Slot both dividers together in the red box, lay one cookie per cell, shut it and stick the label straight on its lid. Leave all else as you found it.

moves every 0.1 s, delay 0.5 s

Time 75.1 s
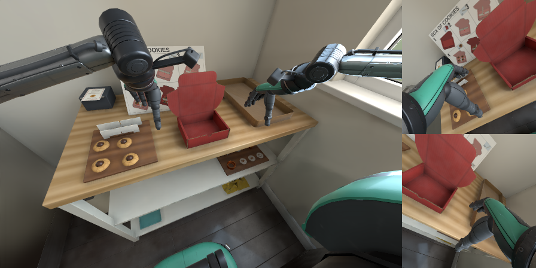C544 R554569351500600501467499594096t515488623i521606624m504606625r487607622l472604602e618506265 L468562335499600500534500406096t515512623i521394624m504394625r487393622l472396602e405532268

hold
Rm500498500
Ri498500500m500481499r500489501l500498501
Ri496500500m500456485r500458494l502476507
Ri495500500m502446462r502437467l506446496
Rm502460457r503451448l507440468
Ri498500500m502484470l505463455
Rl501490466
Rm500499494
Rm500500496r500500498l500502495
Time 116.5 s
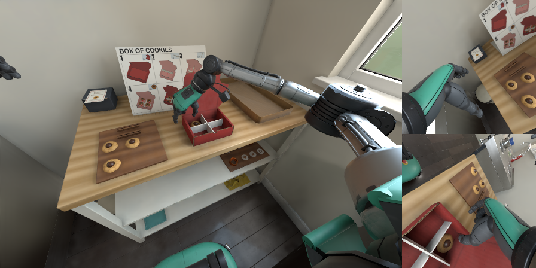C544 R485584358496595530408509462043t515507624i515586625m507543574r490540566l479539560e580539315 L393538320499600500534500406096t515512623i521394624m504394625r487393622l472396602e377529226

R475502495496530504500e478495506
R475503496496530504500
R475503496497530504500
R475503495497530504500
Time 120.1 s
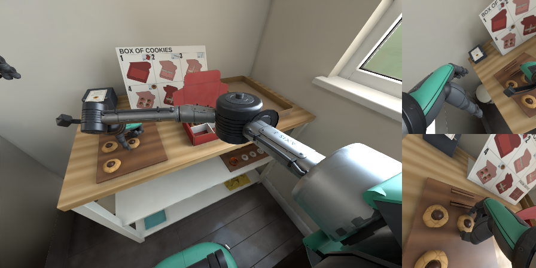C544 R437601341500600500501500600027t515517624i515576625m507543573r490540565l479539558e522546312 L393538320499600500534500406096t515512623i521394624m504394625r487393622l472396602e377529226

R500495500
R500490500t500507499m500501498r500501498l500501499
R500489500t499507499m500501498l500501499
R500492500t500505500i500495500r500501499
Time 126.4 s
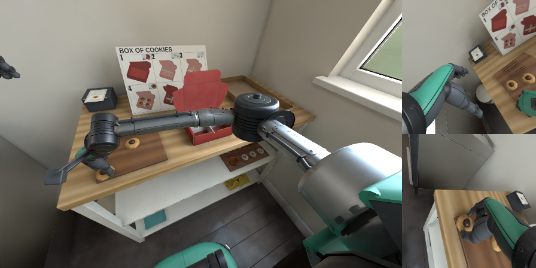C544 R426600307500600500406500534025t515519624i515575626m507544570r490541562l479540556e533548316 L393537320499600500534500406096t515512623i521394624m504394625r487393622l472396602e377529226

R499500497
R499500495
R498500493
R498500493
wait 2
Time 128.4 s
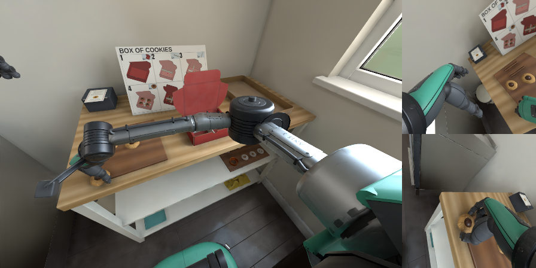C544 R425602304500600500406500534038t515511624i515583626m507543572r490540563l479540557e531550315 L393537320499600500534500406096t515512623i521394624m504394625r487393622l472396602e377529226

R501500499
Re500496500
R500501500m499500501
R500501500
hold
R500501500
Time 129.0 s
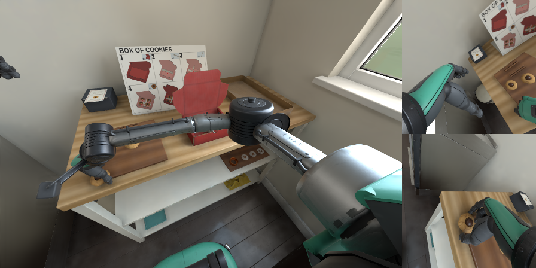C544 R425603304500600500406500534038t515510624i515583626m507543574r490540566l478539559e531550315 L393537320499600500534500406096t515512623i521394624m504394625r487393622l472396602e377529226

Ri500499500
hold
Rt500502500i500497500
R501498500t500505500i500495500
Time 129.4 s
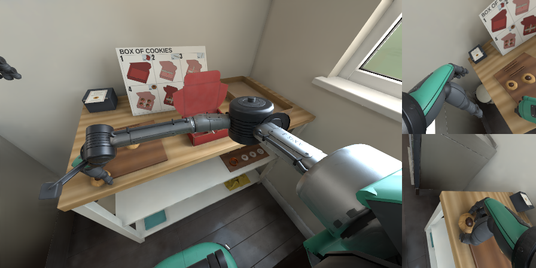C544 R425604304500600500406500534038t515511624i515584625m506543574r490540566l478539560e531550315 L393538320499600500534500406096t515512623i521394624m504394625r487393622l472396602e377529226

R501496500
R500496500t500504500i500495500
Rt501500500i500499500
Rt501504500i501495500m501500498r500500499l501500499
R500498500t501507499i501493499m501500497r500500497l501500497
R503490502501502499500t500508499i501492499m500500497
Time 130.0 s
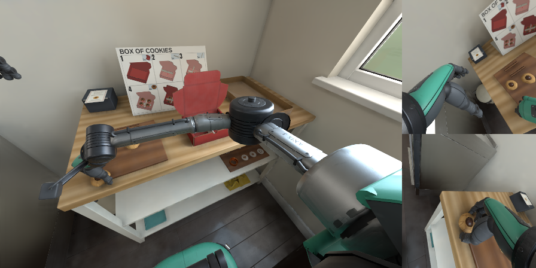C544 R425603304500600500406500534033t515514624i515580625m506543574r490540566l478539560e531549315 L393538320499600500534500406096t515512623i521394624m504394625r487393622l472396602e377529226

R508482506501505499500t499508499m500500497r500500497l501500497
R520481517501511499500m500500497r500500497l501500497
R532484527501515498500m500500497
R540486532501517497500t501507499m500500497r500500497l500501498e529489508
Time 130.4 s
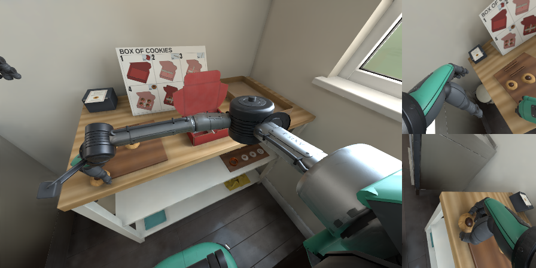C544 R425602304500600500406500534031t516515624i515578625m506543573r490540564l479539558e531549315 L393538320499600500534500406096t515512623i521394624m504394625r487393622l472396602e377529226

R542487533501518497500e532488507
R543488534501519498500m500500497r499501498l500501499e533490505
R543488534502520499500e534492503
R543489533502520500500e534493501
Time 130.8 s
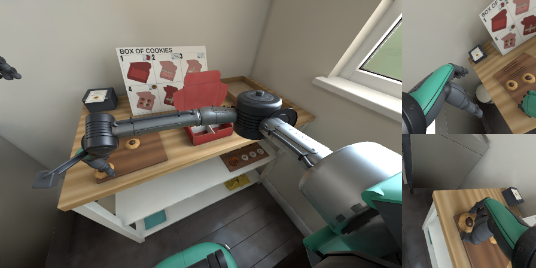C544 R433596311502600501412501547030t514515624i516577625m506544569r491540561l480539555e538546317 L393538320499600500534500406096t515512623i521394624m504394625r487393622l472396602e377529226

R544489533502521500500m500501499r500501499l500501499e533495499
R545490533502522500500e532495498
R545490533502523501500e531495496
R544491532502524502500e529496495
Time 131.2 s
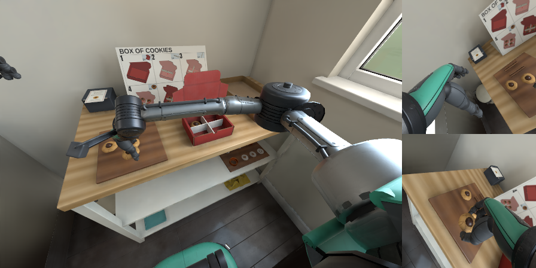C544 R451590325504600502428501569030t515515624i516577625m506544565r490541558l479540553e552542319 L393538320499600500534500406096t515512623i521394624m504394625r487393622l472396602e377529226

R544491532503524502500e527496494
R545493533503525502500e525498494
R544493534503526502500e522498494
R544496534503526502500e518499494
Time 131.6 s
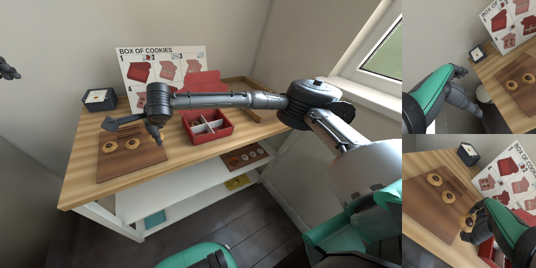C544 R469586338503600503453498588030t515515624i516577625m506544564r490542558l478541552e566540318 L393538320499600500534500406096t515512623i521394624m504394625r487393622l472396602e377529226

R543497535503525502500e515499494
R542499535503524501500e512499495
R541500536503524500500
R540502536502523499500
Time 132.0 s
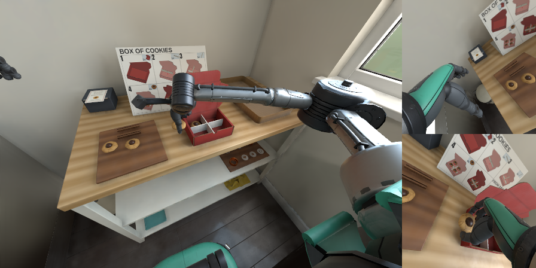C544 R488583352500600507488493599030t515515624i516577625m506544564r490542558l478541552e577538316 L393538320499600500534500406096t515512623i521394624m504394625r487393622l472396602e377529226

R538504535501522498500
R531507529501520498500
R521509521501516499500
R510507511501509499500
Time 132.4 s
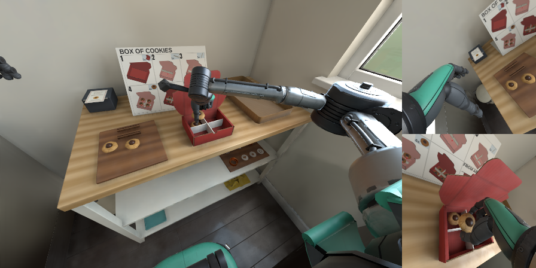C544 R506582367501599510524490597030t515515624i516577625m506544564r490542558l478541552e582538313 L393538320499600500534501406096t515512623i521394624m504394625r487393622l472396602e377529226

R504502504
hold
R500499500500500500500
R500500500
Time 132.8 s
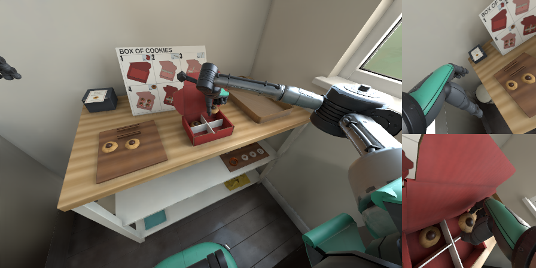C544 R520585379506599510550488586030t515515624i516577625m506544564r490542558l478541552e581540314 L393538320499600500534500406096t515512623i521394624m504394625r487393622l472396602e377529226

hold
hold
hold
R495508498e496500502
R490518498e492503503
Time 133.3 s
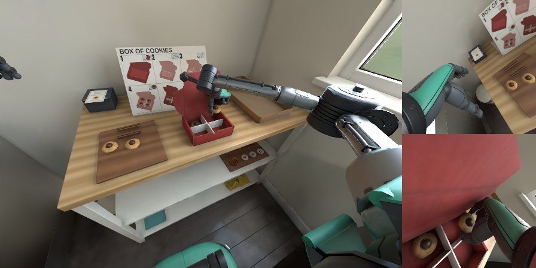C544 R521586381507599510553488584030t515515624i516577625m506544564r490542558l478541552e580540314 L393538320499600500534500406096t515512623i521394624m504394625r487393622l472396602e377529226

R491525498
R497526499
R501525499
R502521499
R500513499
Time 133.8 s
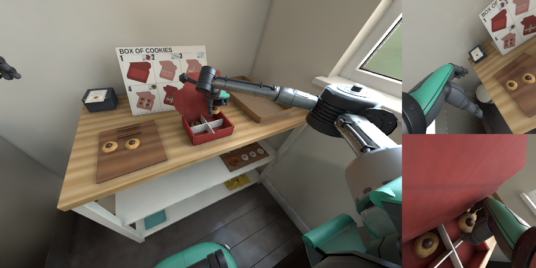C544 R519589380507599510553488584030t515515624i516577625m506544564r490542558l478541552e578541315 L393538320499600500534500406096t515512623i521394624m504394625r487393622l472396602e377529226

hold
hold
Rt502507500r500501500
hold
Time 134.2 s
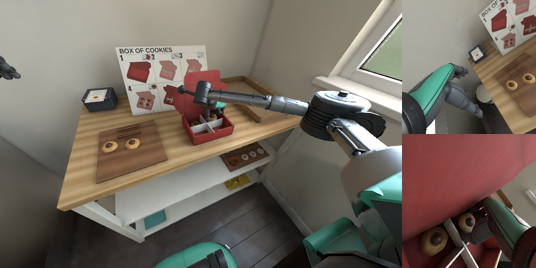C544 R518600380507599510553488584030t515515624i516577625m506544564r490542558l478541552e577545314 L393538320499600500534500406096t515512623i521394624m504394625r487393622l472396602e377529226

hold
Rt500504500i500496500
Rt499501500i500499500
Rt499499500i500501500
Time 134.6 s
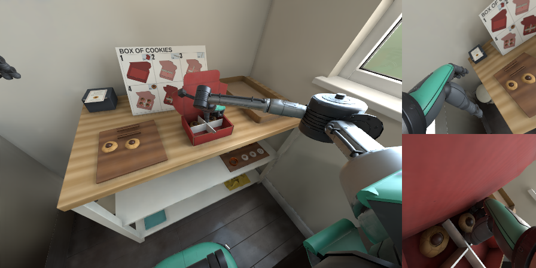C544 R518601380507599510552488584030t515515624i516577625m506544564r490542558l478541552e577545314 L393538320499600500534500406096t515512623i521394624m504394625r487393622l472396602e377529226

Rt499499500i500501500
Rt500499500i500501500
hold
R500495500
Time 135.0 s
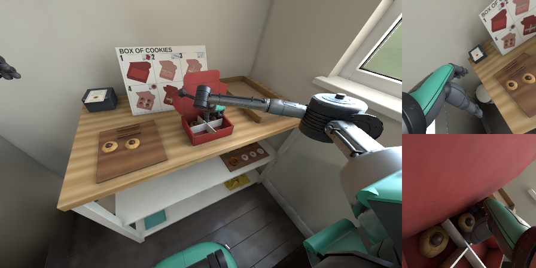C544 R518601380507599510552488584031t516515625i515578625m506544564r490542558l479541552e577545314 L393538320499600500534500406096t515512623i521394624m504394625r487393622l472396602e377529226

R499482500t500499499
R499471501
R500466500e502485501
R500471500
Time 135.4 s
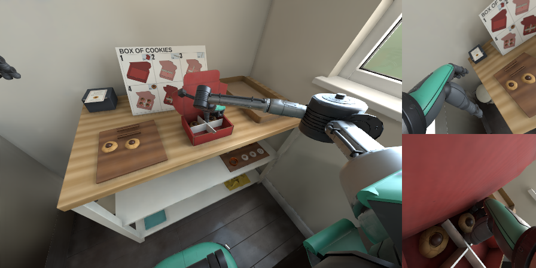C544 R518601380507599510552488584033t515513625i515579625m506544564r490542558l479541552e577545314 L393538320499600500534500406096t515512623i521394624m504394625r487393622l472396602e377529226

R500482500
Rm500500502r500499501l500500501
Ri500501500m500499503r500500502
Rt500501501m500499505r500500503l501498503
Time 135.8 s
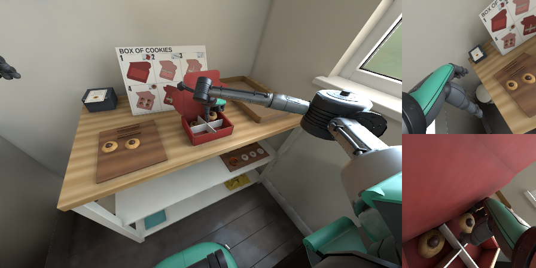C544 R518591380507599510552488584034t515513624i515579625m506544564r490542558l479541552e578542315 L393538320499600500534500406096t515512623i521394624m504394625r487393622l472396602e377529226

R497498497500498501500t500497501i500505500m500500506r500500504l500499503
R490493488500492502500t500494500i500507500m500500506
R481489478500485503500l500500502
R472489470500479504500m500500502r500500502
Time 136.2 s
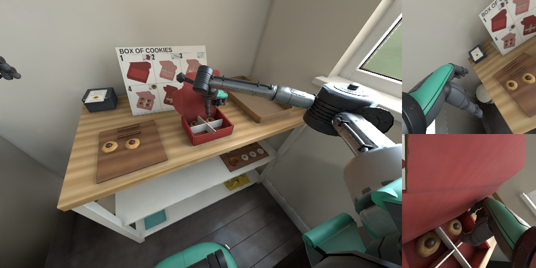C544 R518587380507599510552488584034t515513624i515579625m506544566r490542559l478541553e578540315 L393538320499600500534500406096t515512623i521394624m504394625r487393622l472396602e377529226

R465492466500476504500t500499500l500500502e508497497
R461495466499474504500r500500502e503497499
R458497468499474503500r500499501l500500502e499499501
R456499471498473503500r500499501e495502502
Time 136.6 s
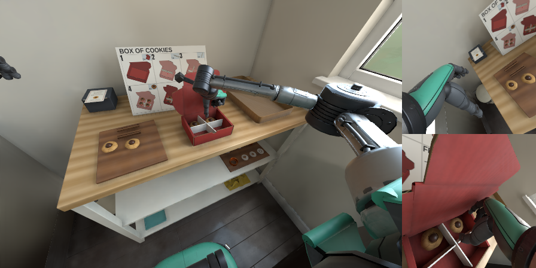C544 R514584375503599511543489590042t515508624i515586625m506544573r490542562l478540556e580539314 L393538320499600500534500406096t515512623i521394624m504394625r487393622l472396602e377529226

R455502474497473503500e490503504
R453504478497473502500r500499501l501499501e484503506
R452505480497473502500e479503507
R450505483497474502500
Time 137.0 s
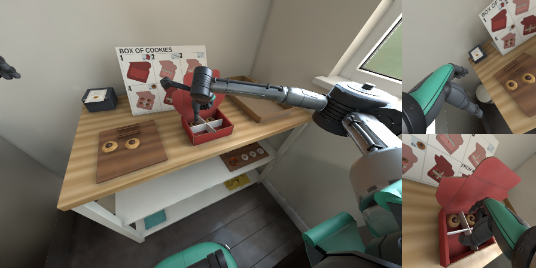C544 R497582362494599510509490599043t515507624i515587625m506544574r490542565l478540558e582538313 L393537320499600500534500406096t515512623i521394624m504394625r487393622l472396602e377529226

R450506485496475501500
R449506487497475501500
R449506488497476501500
R449506488497478501500e460502504
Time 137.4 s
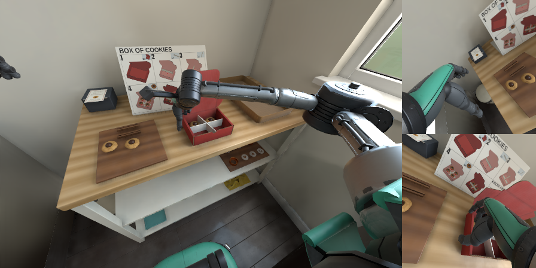C544 R477583352489599503470494595043t515507624i515587625m506544574r490540566l479539560e575540316 L393537320499600500534500406096t515512623i521394624m504394625r487393622l472396602e377529226

R448505488498479501500
R448504488498479501500
R448505488498480501500
R449505488498481501500
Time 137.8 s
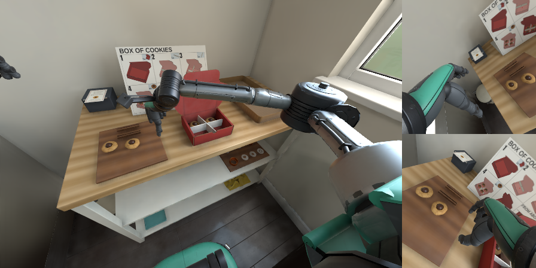C544 R456586345490599494438498578043t515507624i515587625m506544574r490540566l479539560e561542319 L393537320499600500534500406096t515512623i521394624m504394625r487393622l472396602e377529226

R454506489498483502500
R464508491499486502500
R475507494500490502500
R488505497500495501500
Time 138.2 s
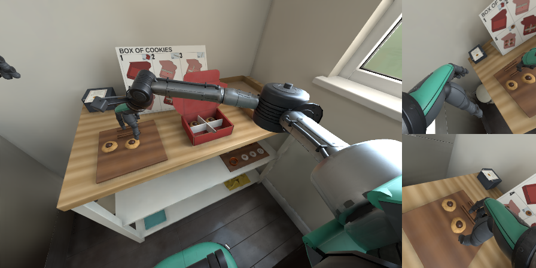C544 R434588340492599487417501556043t515507624i515587625m506544574r490540566l479539560e542543318 L393537320499600500534500406096t515512623i521394624m504394625r487393622l472396602e377529226

hold
R500500501500500500500
hold
hold
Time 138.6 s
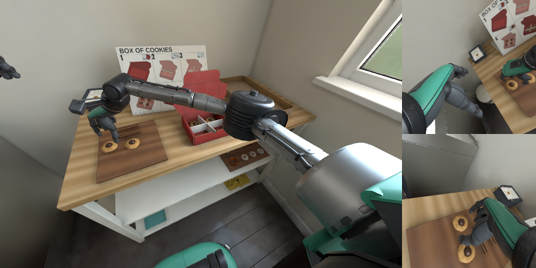C544 R419591336494599484407500537043t515507624i515587625m506544574r490540566l479539560e526546313 L393538320499600500534500406096t515512623i521394624m504394625r487393622l472396602e377529226

R501509500t500502500i500498500e502501500
R502519500t500506500i500495500e503506499
R502522500i500495500e502509499
R501518500t500505500i500495500e501508498
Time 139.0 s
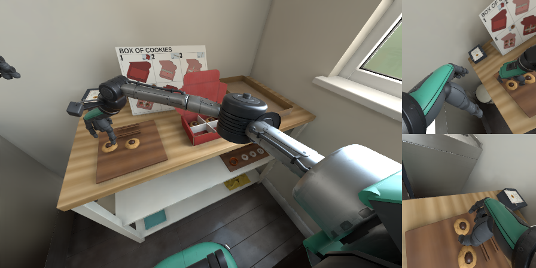C544 R418591336494598484406500535043t515507624i515587625m506544574r490540566l479539560e524547313 L393537320499600500534500406096t515512623i521394624m504394625r487393622l472396602e377529226

R501510500t500504500i500495500
R500503500t500503500i500495500
Rt500503500i500495500
Rt500504500i500495500
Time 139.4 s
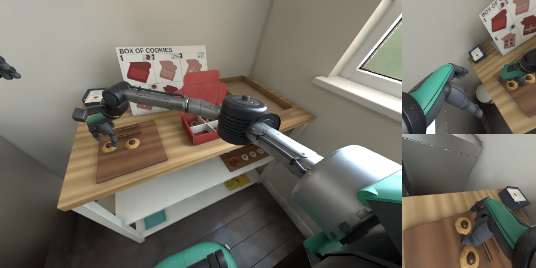C544 R418597336494598484407500536037t515511624i515582625m506544574r490540566l479539560e525549313 L393538320499600500534500406096t515512623i521394624m504394625r487393622l472396602e377529226

Rt500504500i500495500
Rt500499500i499500500
Rt500503500i500497500m500500499r500500499l500500499
Rm500500498r500500498l500500498
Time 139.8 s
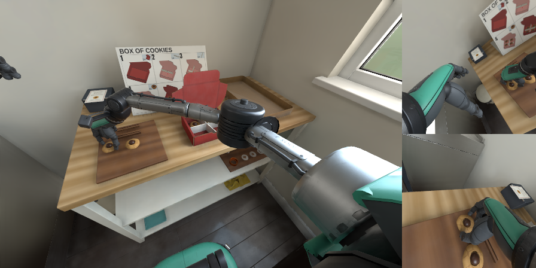C544 R418600336494598484407500536030t515515624i515577625m506544574r490540566l479539560e525550312 L393538320499600500534500406096t515512623i521394624m504394625r487393622l472396602e377529226

Rt500504500i501496500m500500497r500500497l500500497
Rt500504499i500495499m500500497
Rr500501498l500501498
hold
R501499498t500505500m500500499
R503499489
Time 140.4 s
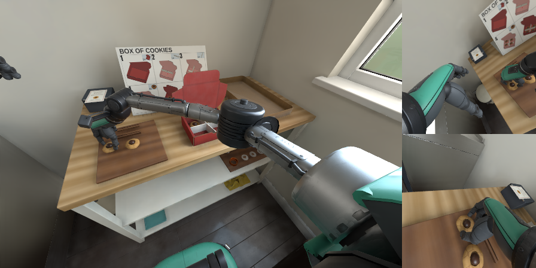C544 R418600336494598484407500536027t515517624i515574626m506544572r490540564l479539558e525550312 L393538320499600500534500406096t515512623i521394624m504394625r487393622l472396602e377529226

R505499478
R506500470500499500500
R507500467
R508500466
R508500466e511498504
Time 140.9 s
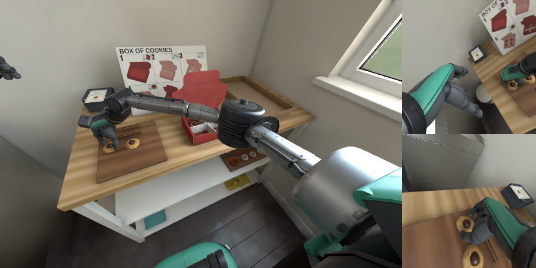C544 R418600335494599484407500536027t515517624i515573625m506544569r490541562l479540556e526550313 L393538320499600500534500406096t515512623i521394624m504394625r487393622l472396602e377529226

R507500467e509498503
R507499468e506499502
R506499473499499500500e505500501
R504500479
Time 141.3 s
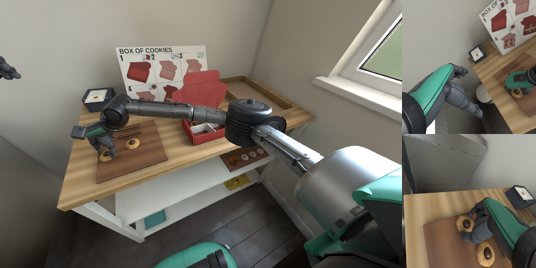C544 R421600323494599484406500535026t515517624i515573625m506544569r490541562l479540556e532551315 L393538320499600500534500406096t515512623i521394624m504394625r487393622l472396602e377529226

R502500488
hold
hold
hold
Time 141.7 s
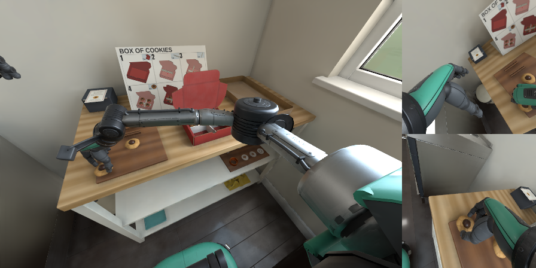C544 R424600309494599484406500535026t515517624i515573625m506544569r490541562l479540556e535550316 L393538320499600500534500406096t515512623i521394624m504394625r487393622l472396602e377529226

hold
R501499499t500502500i501498500
R502498499t501500500i500500501
R502499499t500499500i500501500
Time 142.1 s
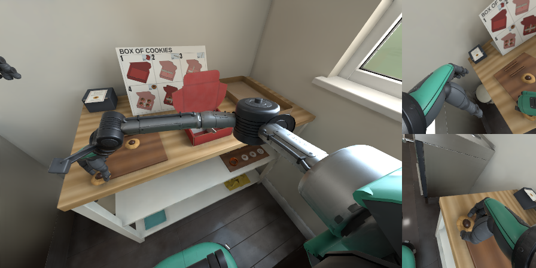C544 R424600305494598483406500534026t515518624i515573625m506544569r490541562l479540556e535551316 L393538320499600500534500406096t515512623i521394624m504394625r487393622l472396602e377529226

R501502500t500498500i500502500
R500505500t500497500i500503499
R500506500t500497500i500503500
R500507500t500493500i500508500m500500502r500500502l500500501
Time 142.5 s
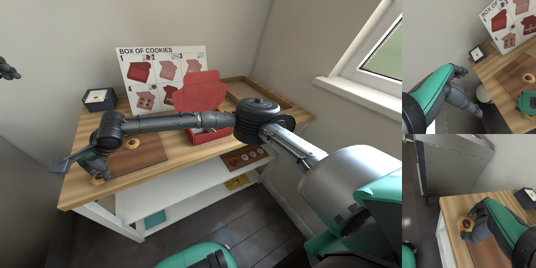C544 R425600305494598483406500534027t515517624i515574626m506544569r490541562l479540556e535551316 L393538320499600500534500406096t515512623i521394624m504394625r487393622l472396602e377529226

R500506500t500493500m500500503l500500502
Rm500500504l500499502
R500500499t500501500i500501500r500500502l500500502
Rm500500502
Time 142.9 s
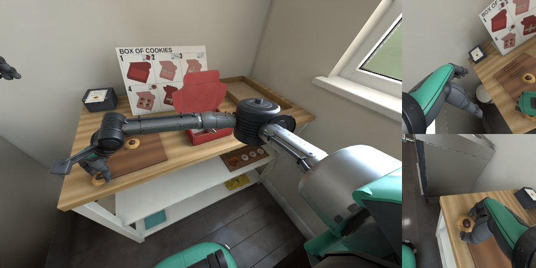C544 R425601305494598483406500534031t515514624i515577625m506544569r490541562l479540556e535551316 L393538320499600500534500406096t515512623i521394624m504394625r487393622l472396602e377529226

Ri500499500l501500501
Rr500499501
R500500500
R500501500
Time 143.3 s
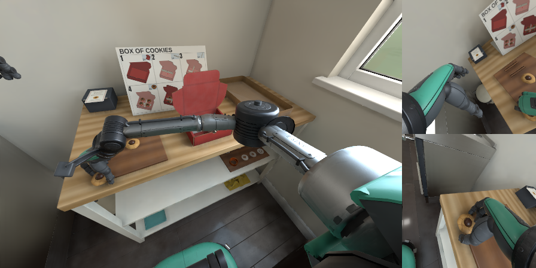C544 R425603305494598483406500534041t515508625i515584625m506544573r491541564l478539558e535552315 L393538320499600500534500406096t515512623i521394624m504394625r487393622l472396602e377529226

hold
R500501500
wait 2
R501499500t500502500i500497500
R501497500t500504500i500495500
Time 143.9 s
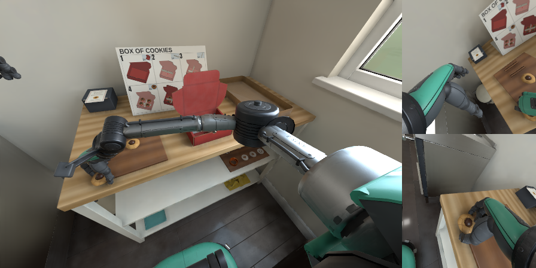C544 R425603305494598483406500534038t515510625i515583625m506544574r491540566l479539559e535552315 L393538320499600500534500406096t515512623i521394624m504394625r487393622l472396602e377529226

R500496500t500504500
Rt500504500i500495500
Rt500501500i500498500
R501498500t500505499i501494499m500500499r499501498l500500499
R503491502t501507499i501493499m500500497r500500497l500500497
R508483505t501508499i501492499r500500497
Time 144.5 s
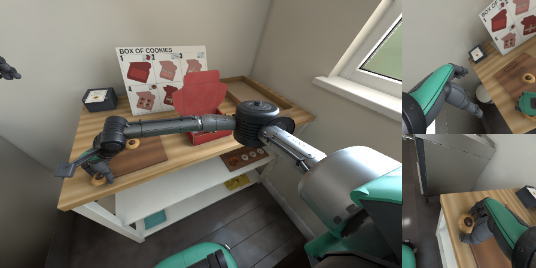C544 R425603305494598483406500534034t515513625i515579626m506544574r491540566l479539559e536552315 L393538320499600500534500406096t515512623i521394624m504394625r487393622l472396602e377529226

R520482514m500500497r500500497l501500497
R533485522500499500500m500500497r500500497
R541487528m500500497r500500497l500500498e541491507
R543487529499498500500m500500497r500500497l500500498e543490504
